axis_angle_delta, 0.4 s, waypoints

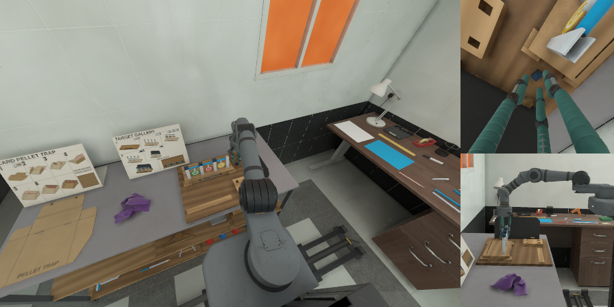R 692 -150 66, 0 0 -100, 20 98 0, 36. Base. Camera 15 142 919, 64 -23 -73, -34 -94 0

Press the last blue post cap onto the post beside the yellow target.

position: 0.0 -0.1 -2.5
base: 0.0 0.0 0.0
